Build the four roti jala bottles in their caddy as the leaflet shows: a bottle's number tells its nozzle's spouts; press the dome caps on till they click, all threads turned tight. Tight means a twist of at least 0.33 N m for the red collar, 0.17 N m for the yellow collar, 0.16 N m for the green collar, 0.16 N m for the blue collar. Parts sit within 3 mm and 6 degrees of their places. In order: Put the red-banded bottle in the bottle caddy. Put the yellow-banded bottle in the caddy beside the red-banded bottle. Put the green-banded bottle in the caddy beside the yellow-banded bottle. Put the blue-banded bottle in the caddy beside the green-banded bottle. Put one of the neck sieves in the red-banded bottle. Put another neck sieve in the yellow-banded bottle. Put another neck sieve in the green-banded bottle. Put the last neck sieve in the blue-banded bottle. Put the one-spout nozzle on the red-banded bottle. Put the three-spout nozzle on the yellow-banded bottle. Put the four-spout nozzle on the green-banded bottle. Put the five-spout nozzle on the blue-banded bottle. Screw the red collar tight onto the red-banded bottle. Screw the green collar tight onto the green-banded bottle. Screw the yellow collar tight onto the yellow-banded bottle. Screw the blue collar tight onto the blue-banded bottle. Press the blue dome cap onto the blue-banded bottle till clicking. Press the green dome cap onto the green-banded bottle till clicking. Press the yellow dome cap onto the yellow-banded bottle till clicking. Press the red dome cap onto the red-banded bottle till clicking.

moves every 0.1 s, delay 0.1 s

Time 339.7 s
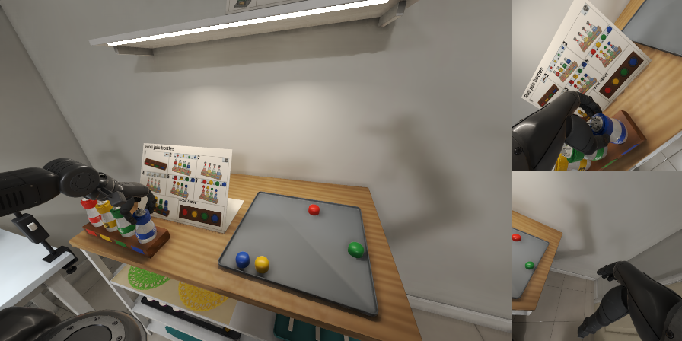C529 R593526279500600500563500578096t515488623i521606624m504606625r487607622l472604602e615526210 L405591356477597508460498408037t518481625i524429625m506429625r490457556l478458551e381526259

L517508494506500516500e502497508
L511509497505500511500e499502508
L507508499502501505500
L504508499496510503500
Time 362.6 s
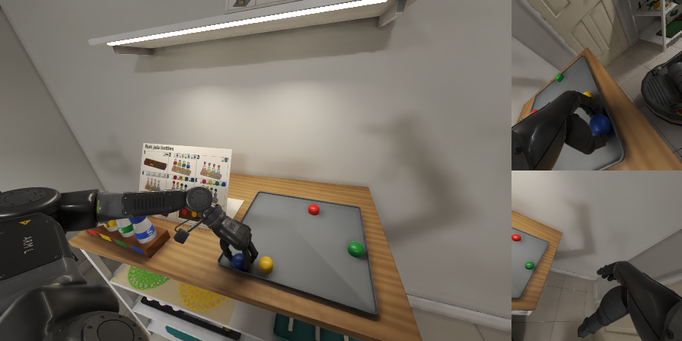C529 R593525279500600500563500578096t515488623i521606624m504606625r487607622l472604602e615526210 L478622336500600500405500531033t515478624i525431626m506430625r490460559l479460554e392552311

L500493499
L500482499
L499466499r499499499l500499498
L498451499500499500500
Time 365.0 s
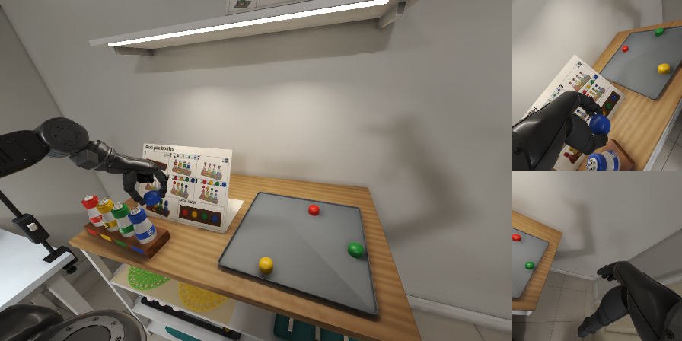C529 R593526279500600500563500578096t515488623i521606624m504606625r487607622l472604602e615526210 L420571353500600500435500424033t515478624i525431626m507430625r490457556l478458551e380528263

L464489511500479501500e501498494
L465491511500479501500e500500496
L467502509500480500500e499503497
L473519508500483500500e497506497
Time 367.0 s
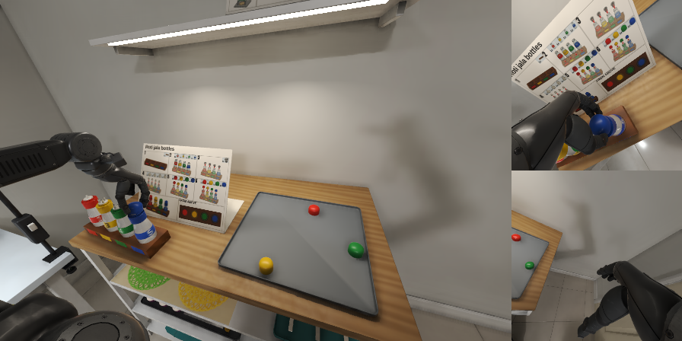C529 R594526279500600500563500578096t515488623i521606624m504606625r487607622l472604602e615526210 L399586359492597476473474407033t515478624i524430626m506430625r490457556l478458551e382526274

L499500494510500497500
L500501496514500496500
L500502496515500495500
L501503498513500496500
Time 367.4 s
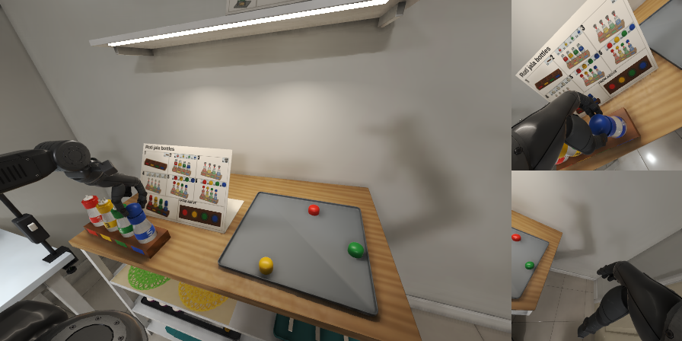C529 R593526279500600500563500578096t515488623i521606624m504606625r487607622l472604602e615526210 L399586358496599489472488405033t514478624i524430626m506429626r490457556l478458551e380528266

L501504500510500497500
hold
Lt503473492i498518495m500511496
Lt504470490i498520494m500512495
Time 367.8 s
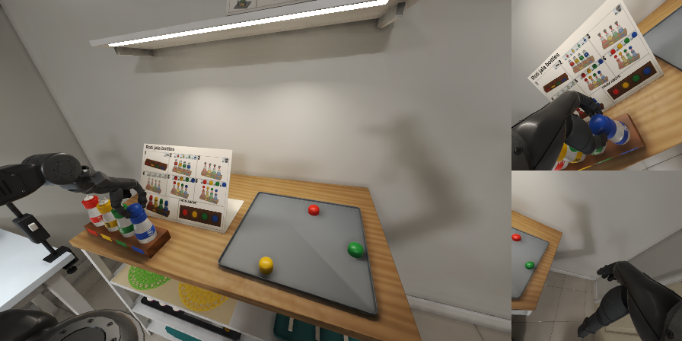C529 R593526279500600500563500578096t515488623i521606624m504606625r487607622l472604602e615526210 L399587359500600501472500404033t514478624i524430626m506429626r490457556l478458551e379532260

Lt504466488i497521493m500514495
hold
L501504500m500513496
L501507500i497520494
L501510500
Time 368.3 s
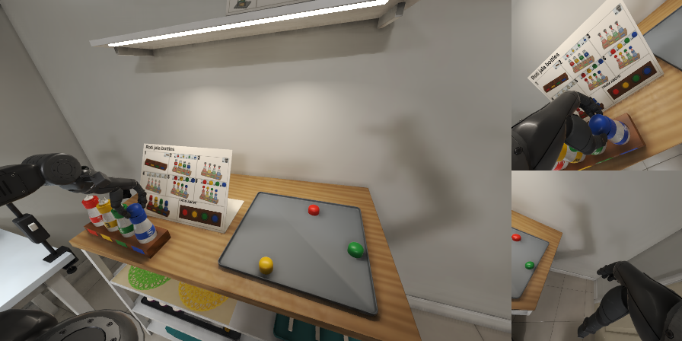C529 R593526279500600500563500578096t515488623i521606624m504606625r487607622l472604602e615526210 L399587359500600501472501404033t514478624i524431626m506430625r490457556l478458551e379532260

L501513500
L501513500
Lt504467489m500514494
L500509501
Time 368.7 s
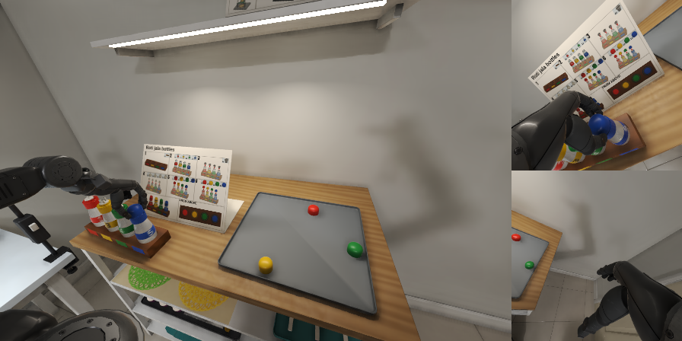C529 R593526279500600500563500578096t515488623i521606624m504606625r487607622l472604602e615526211 L398588359500600502473502404032t514478624i525431626m506430625r490457556l478458551e378532261

L500503501
L500496501
L500491501
L501490500
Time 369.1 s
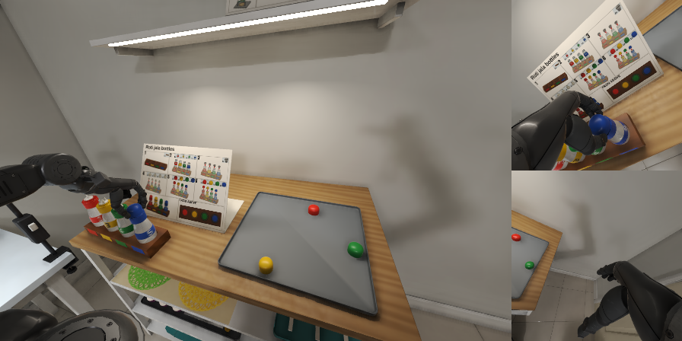C529 R593526279500600500563500578096t515488623i521606624m504606625r487607622l472604602e615526210 L399587359500600500472500404033t514478624i525431626m506430624r490457556l478458551e379532260

L501491499t503474493i497516496m500511497
Lt503476494i498515496m500510497
hold
hold
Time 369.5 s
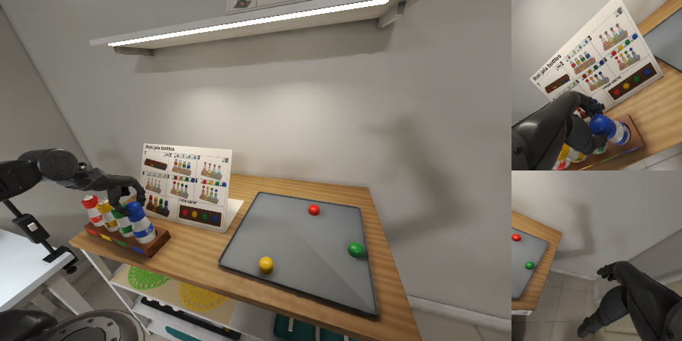C529 R593526279500600500563500578096t515488623i521606624m504606625r487607622l472604602e615526210 L399585358500600500472500404033t514479624i525431626m506430625r490457556l478458551e379531259

L501499501
hold
L502499501
hold
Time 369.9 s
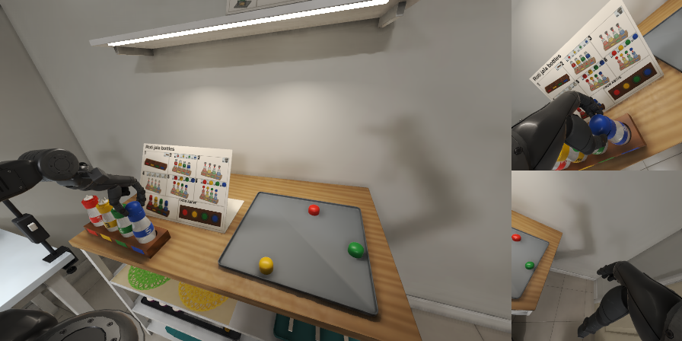C529 R593526279500600500563500578096t515488623i521606624m504606625r487607622l472604602e615526210 L399585359500600500472500404033t514479624i525431626m506430625r490457556l478458551e379531259

L502499501
hold
hold
hold
L501502500
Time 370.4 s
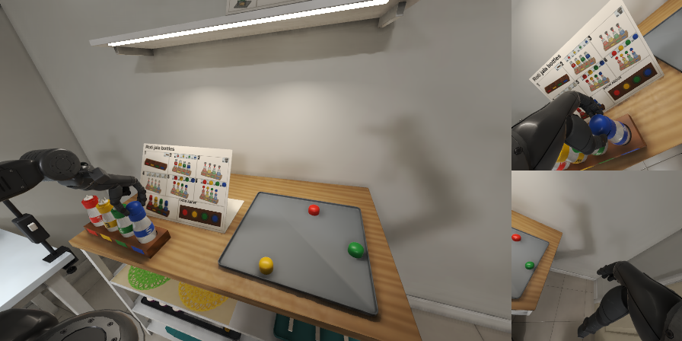C529 R593526279500600500563500578096t515488623i521606624m504606625r487607622l472604602e615526210 L399585359500600500472500404033t514479624i525431626m506430625r490457556l478458551e379531260

L500506500
L500507500
L500505500t503481495i497511497m500508497
Lt501494499i499504499m500503499
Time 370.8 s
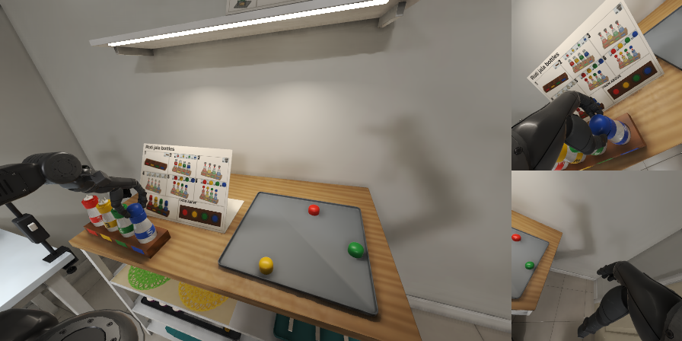C529 R593526279500600500563500578096t515488623i521606624m504606625r487607622l472604602e615526210 L399587359500600500472500404033t514479624i525431626m506430625r490457556l478458551e379532260

Lt500501500i500499500m500499500
L501500500t500501500i501499500m500498500
Lt500501500i500498500m500498500
Lt500501500i500498500m500497500
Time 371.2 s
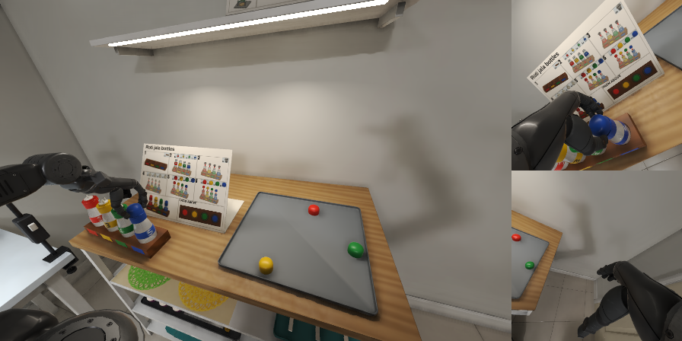C529 R593526279500600500563500578096t515488623i521606624m504606625r487607622l472604602e615526210 L398588359500600500472500404037t514481624i526430626m506428625r490457556l478458551e379532260

Lt500505500i500493500m500495500r500501501l500501501
Lt501508500i499489499m500491500r500500503
Lt501506500i499492499m500494500r500501505l501502505
Lt501502500r500503505l500501504
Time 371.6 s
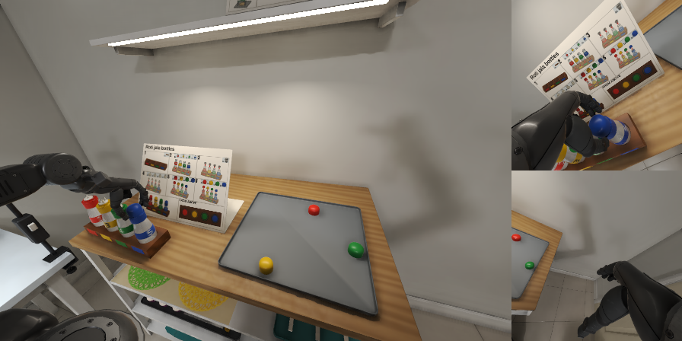C529 R593526279500600500563500578096t515488623i521606624m504606625r487607622l472604602e615526210 L399588359500600500472500404052t514487624i525420625m506421625r490457558l478459552e379532260

Lt500499500i499500500r500502505l501502504
Lt500499500r500501504l501502503
Lr500500502l501501503
Lr500500502
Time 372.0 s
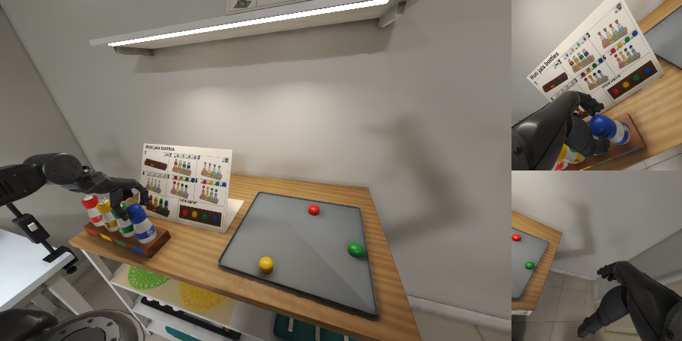C529 R593526279500600500563500578096t515488623i521606624m504606625r487607622l472604602e615526210 L399588359500600500472500404053t515488624i524419625m506419625r490460564l479462558e379532260

L501499499r500500502
Ll500499501
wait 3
Le495515499
Le492527499
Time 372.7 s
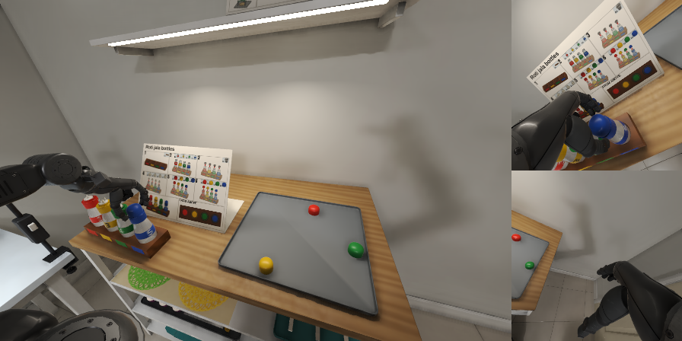C529 R593526279500600500563500578096t515488623i521606624m504606625r487607622l472604602e615526210 L399588359500600500472500404053t515488624i524419625m506419625r490460566l479461559e379532260

Le491534501
Le492534502
Le493533503
Le495533505
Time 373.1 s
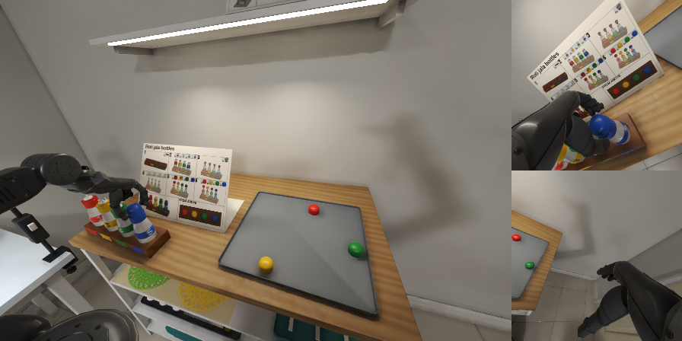C529 R593525279500600500563500578096t515488623i521606624m504606625r487607622l472604602e615526210 L398588359500600500472500404053t515488624i524419625m506419625r490460566l479461559e376543260

L502498500e497530506
Le498521504
hold
hold
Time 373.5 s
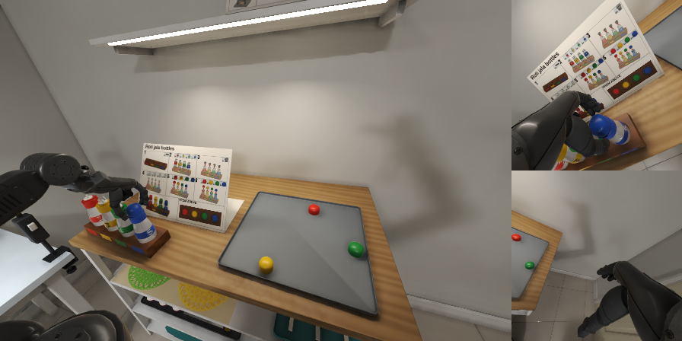C529 R593526278500600500563500578096t515488623i521606624m504606625r487607622l472604602e615526210 L398587359500600500472500404053t515488624i524419625m506419625r490460566l479461559e374554262

hold
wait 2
L501497500
L501488500
L502476500
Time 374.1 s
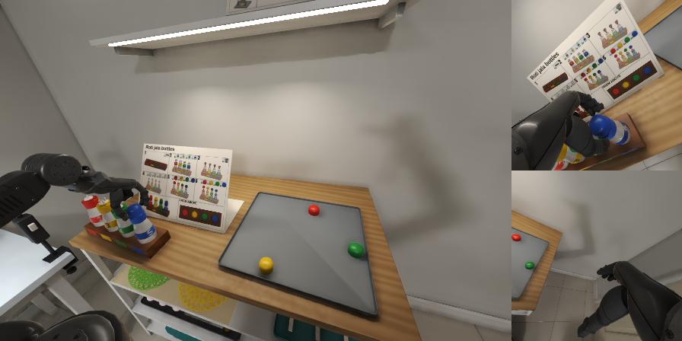C529 R594526279500600500563500578096t515488623i521606624m504606625r487607622l472604602e615526210 L399588359500600500472500404053t515488624i524419625m506419625r490460566l479461559e374554262

L507461500
L515453501t500501500i500498500m500498500
L532461502
L548476504i500499500
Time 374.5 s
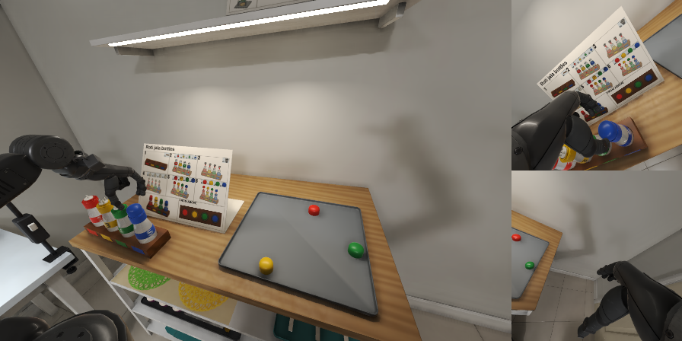C529 R594526279500600500563500578096t515488623i521606624m504606625r487607622l472604602e615526210 L401575359500600500472500404054t515488624i524419625m506419625r490460566l479461559e375551265

L559491505500501500500
L561499505e506497530
L561503505
L562503504
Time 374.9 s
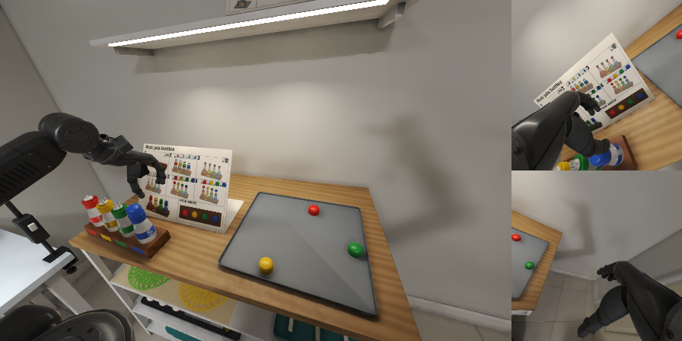C529 R593526279500600500563500578096t515488623i521606624m504606625r487607622l472604602e615526210 L420570361500600500472500404056t515488624i524418625m506418625r490460566l479461559e376547274

L562503504
L562503504
L562503505
L562503505500501500500
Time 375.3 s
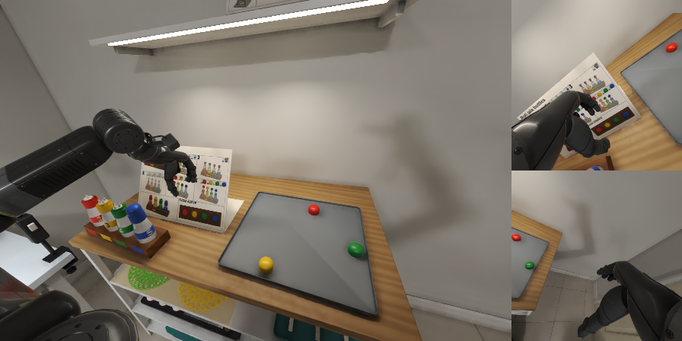C529 R593526279500600500563500578096t515488623i521606624m504606625r487607622l472604602e615526210 L443571363500600500472500404056t515488624i524418625m506418625r490460566l479461559e381547290

L562503505
L562503504
L562503503501501500500
L561504502e555528551
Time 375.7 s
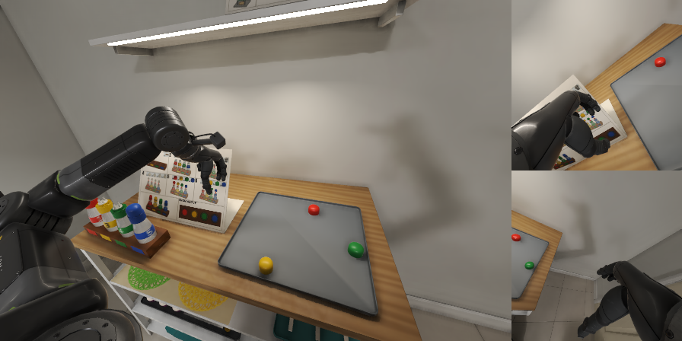C529 R593526279500600500563500578096t515488623i521606624m504606625r487607622l472604602e615526210 L466573365500600500471500404056t515488624i524418625m506418625r490460566l479461559e393556313

L561503500e558521544
L561503498
L561503496
L560504494
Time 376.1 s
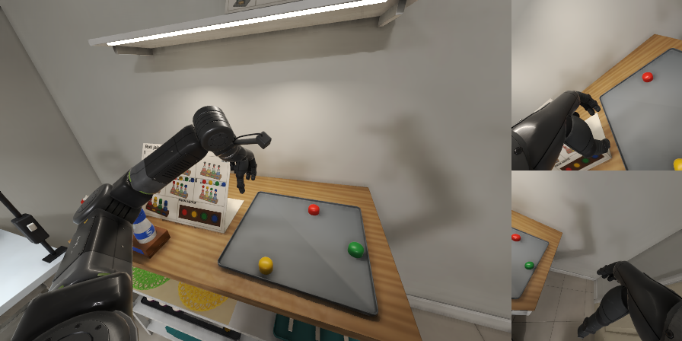C529 R593526279500600500563500578096t515488623i521606624m504606625r487607622l472604602e615526210 L489574366500600500470500405056t515488624i524418625m506418625r490460566l479461559e415565330

L560505491500501499500e555502519
L560505489e551496515
L560505487e549490512
L559505485501501500500e550489509
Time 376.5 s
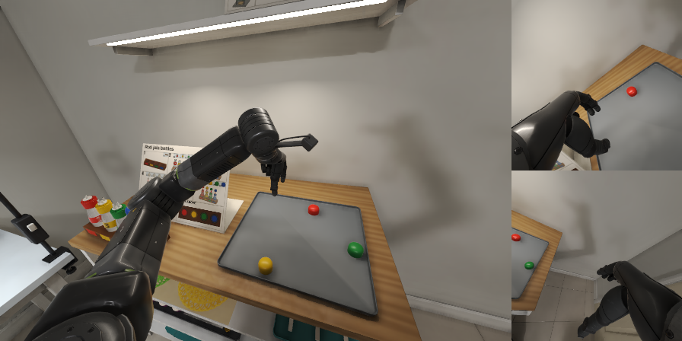C529 R593526279500600500563500578096t515488623i521606624m504606625r487607622l472604602e614526210 L512577364500600500469500405056t515488624i524418625m506418625r490460566l479461559e436566339

L558505482e551492505
L557506479e550491502
L555507476e549490499
L554508473e550492496
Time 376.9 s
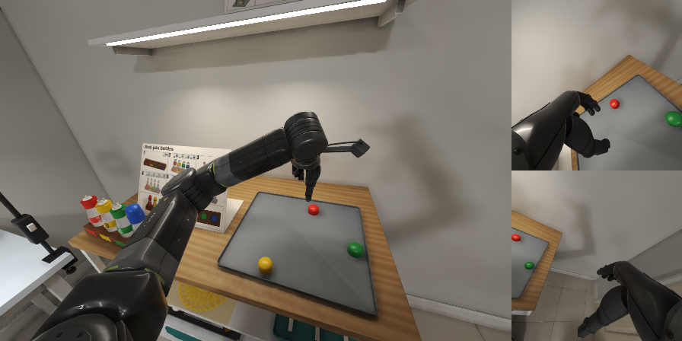C529 R593526278500600500563500578096t515488623i521606624m504606625r487607622l472604602e614526210 L535579358499600500469500405056t515488624i524418625m506418625r490460566l479461559e455563341

L551512472e549499493
L549519471e546506491
L540531475500501500500
L532541480
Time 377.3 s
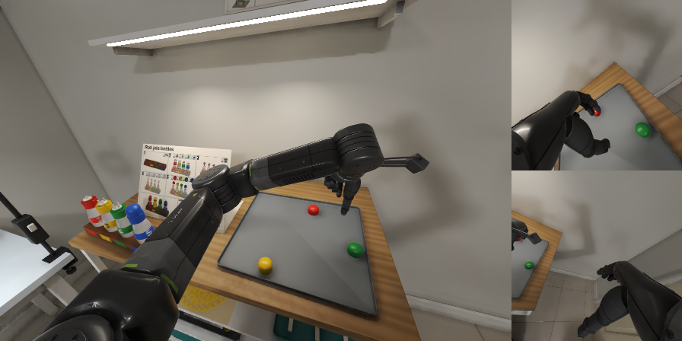C529 R593526278500600500563500578096t515488623i521606624m504606625r487607622l472604602e614526210 L555584348499600500469500405056t515488624i524418625m506418625r490460566l479461559e474562339

L520550487
L512551492
L504543496
L501531498e497514498
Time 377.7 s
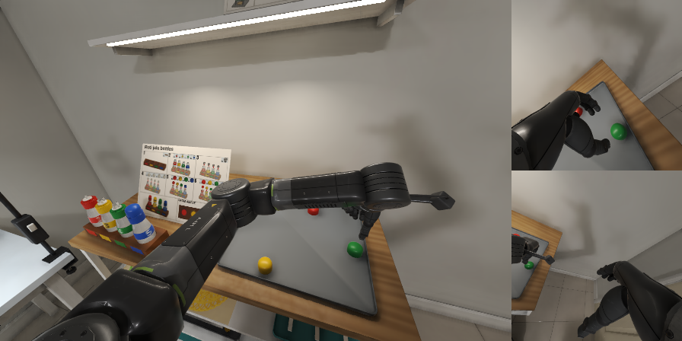C529 R593526278500600500563500578096t515488623i521606624m504606625r487607622l472604602e614526210 L564602342499600500468500405056t515488624i524418625m506418625r490460566l479461559e481570336

L499515499
L499505500
hold
hold
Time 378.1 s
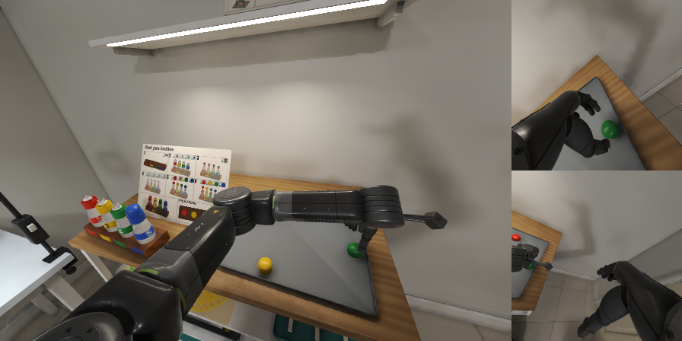C529 R593526278500600500563500578096t515488623i521606624m504606625r487607622l472604602e614526210 L565611342499600500468500405056t515488624i524418625m506418625r490460566l479461559e481574336

hold
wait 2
L497498499
hold
hold
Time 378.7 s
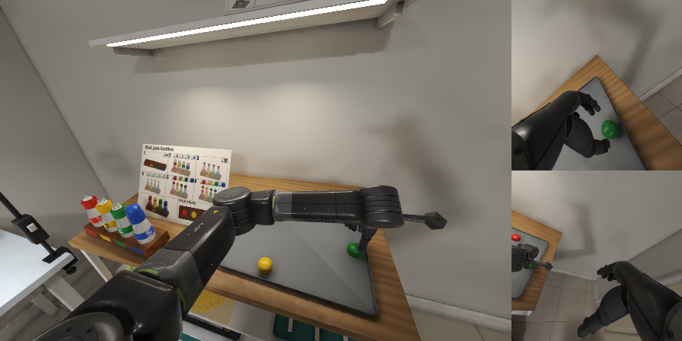C529 R593526278500600500563500578096t515488623i521606624m504606625r487607622l472604602e614526210 L565610342499600500468500405056t515488624i524418625m506418625r490460566l479461559e481574336

hold
L499510499500500499500
L499521499
L498529500
L499527500
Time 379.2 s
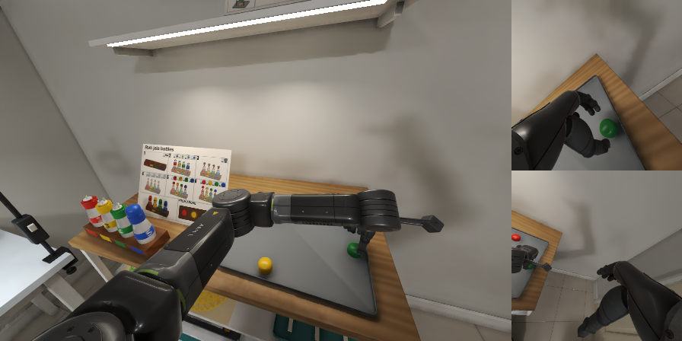C529 R593526278500600500563500578096t515488623i521606624m504606625r487607622l472604602e614526210 L565614342500600500468500405056t515488624i524418625m506418625r490460566l479461559e480577336

L499518500
hold
hold
Lt500497500i500503500m500503500
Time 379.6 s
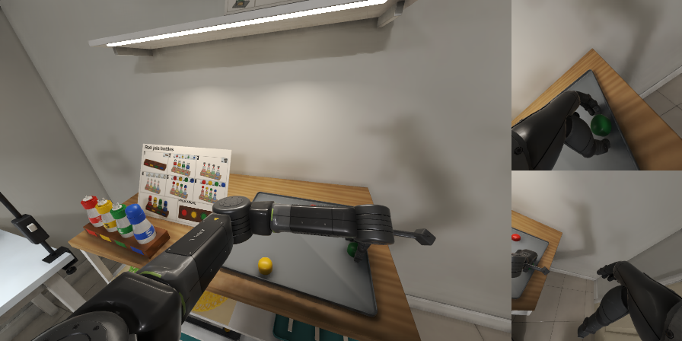C529 R593526278500600500563500578096t515488623i521606624m504606625r487607622l472604602e614526210 L565622342500600500468500405056t515488624i524418625m506418625r490460566l479461559e479581335

Lt500491500i500508500m500508500
Lt500488500i500512500m500512500
Lt500489500i500512500m500512500
Lt500490500i500512500m500512500
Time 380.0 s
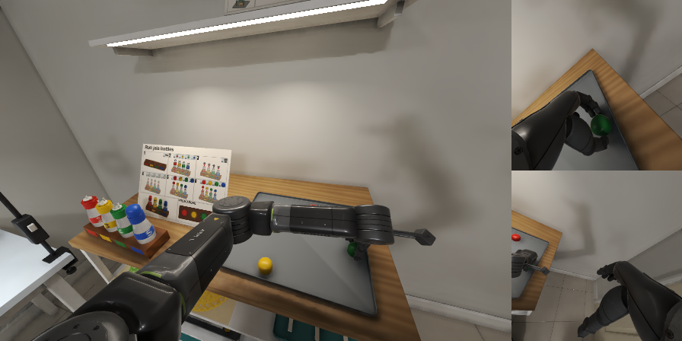C529 R593526278500600500563500578096t515488623i521606624m504606625r487607622l472604602e614526210 L565622342500600500468500405040t515481624i524426625m506425625r490460566l479461559e479581335

Lt501495498i500501499m500501499
Lt502481495i499505498m500505497r500500497l500500498
Lt503469490i498511496m499510495
Lt503469490i498515496m499514495r500500497l501500497
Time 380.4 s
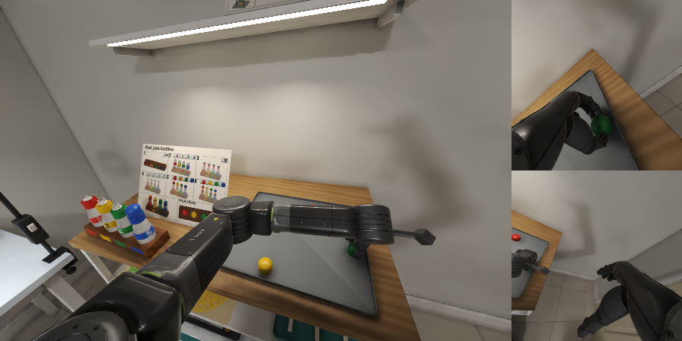C529 R593526278500600500563500578096t515488623i521606624m504606625r487607622l472604602e614526210 L565622342500600500468500405035t515478624i524429625m506428625r490460565l479461559e479581335

Lt503469489i498517495m500517494r500500497
L499499499t503469490r500500497l501499498
Lr500500497l500499498
Lr500500497l500500498
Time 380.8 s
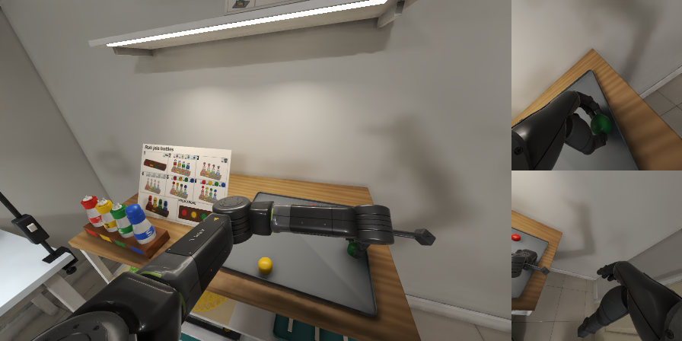C529 R593526278500600500563500578096t515488623i521606624m504606625r487607622l472604602e614526210 L565622342500600500468500405033t515477624i525429625m506429625r490460561l479461556e479581335

Li497516496m499516494l500500498
L499493500r500499497l500499498
L499482500
L492469501
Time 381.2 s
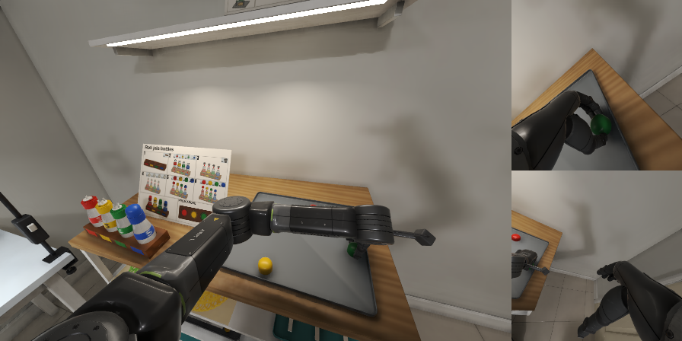C529 R593526278500600500563500578096t515488623i521606624m504606625r487607622l472604602e614526210 L564622342500600500468500405033t515477624i524429625m506429625r490460558l479460553e479580335

L480461502500501500500r499499499l500499499e484480510
L464463504500503500500
L450471506500504500500
L442480508500504500500r500498499
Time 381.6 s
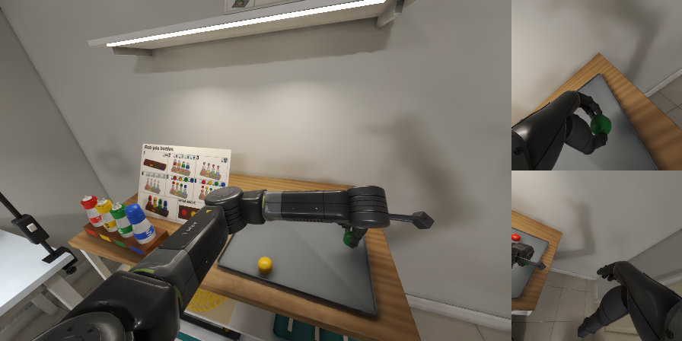C529 R593526278500600500563500578096t515488623i521606624m504606625r487607622l472604602e614526210 L558609343500600500467501406033t515477624i524429625m506429625r490458557l478458551e473574338

L439484508500504500500
L439486507499504501500
L439485507499504501500e435489497
L440485508499504501500e434486492
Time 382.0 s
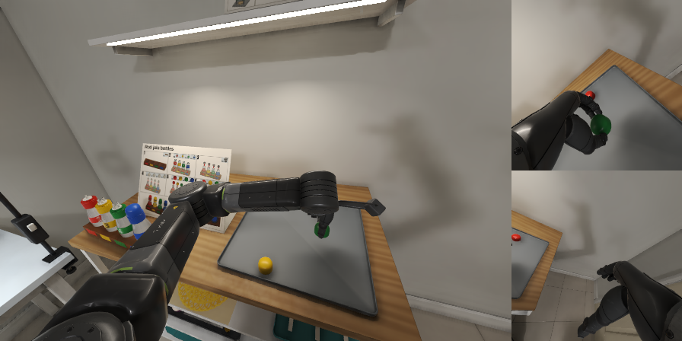C529 R593526278500600500563500578096t515488623i521606624m504606625r487607622l472604602e614526210 L536602345501600501462501408033t515477624i524429625m506429625r490457556l478458551e451572340

L439484508500504500500
L439485507500505500500
L439485507500505500500
L440485507500504501500
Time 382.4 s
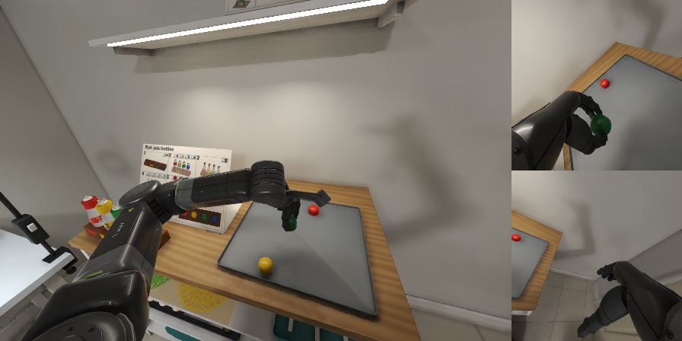C529 R593526279500600500563500578096t515488623i521606624m504606625r487607622l472604602e615526210 L513597348501600501457501410033t515477624i524429625m506429625r490457556l478458551e426567336

L440484507499504501500
L440484507499504500500
L440484508500504500500
L440484507500504500500
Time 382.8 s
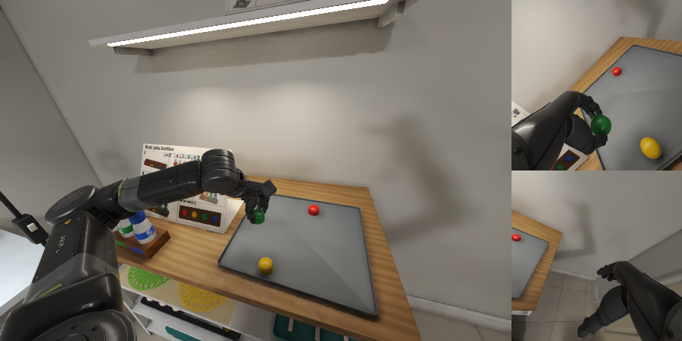C529 R593526279500600500563500578096t515488623i521606624m504606625r487607622l472604602e615526210 L490591351500600500451500413033t515477624i524429625m506429625r490457556l478458551e401560321

L440484507500504500500e458484445
L441484507500504500500
L441485507500504500500
L440485507500504501500
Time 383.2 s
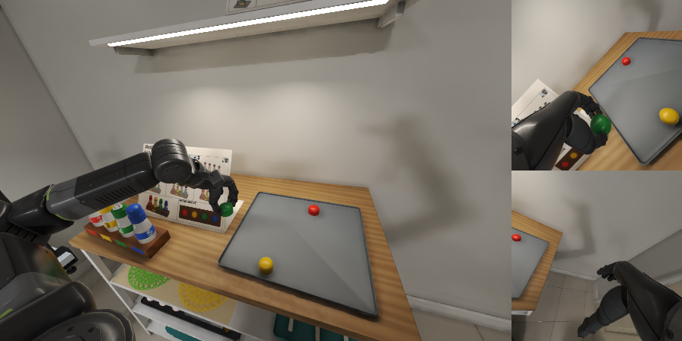C529 R593526279500600500563500578096t515488623i521606624m504606625r487607622l472604602e615526210 L468586354501600500447501415033t515477624i524429625m506429625r490457556l478458551e385554301

L440484507500504500500
L441484507500504500500e488503466
L441485508499504500500
L441485508499505501500
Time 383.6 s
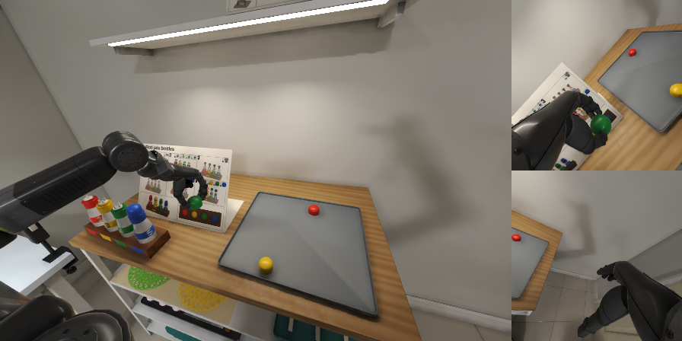C529 R593526279500600500563500578096t515488623i521606624m504606625r487607622l472604602e615526210 L445580357501600500442501418033t515477624i524429625m506429625r490457556l478458551e378552283

L441485508500505501500
L441484508500504501500
L441484507500504501500
L442484507500504501500
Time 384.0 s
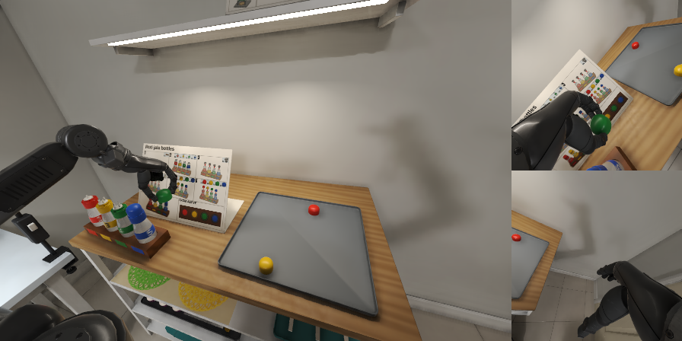C529 R593526279500600500563500578096t515488623i521606624m504606625r487607622l472604602e615526210 L422575360501600500438500422033t515477624i524429625m506429625r490457556l478458551e376553277

L441484508500504500500
L442486508500504500500
L441488508500504501500
L446499507500504501500
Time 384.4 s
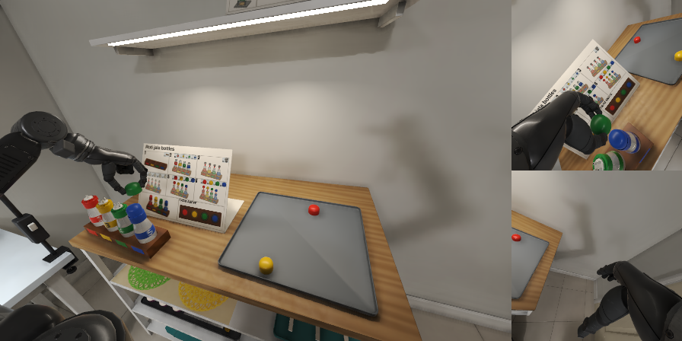C529 R593526279500600500563500578096t515488623i521606624m504606625r487607622l472604602e615526210 L399569363501600500434501425033t515477624i524429625m506429625r490457556l478458551e376553278

L455516506500504501500
L470529504
L485530502
L496522501
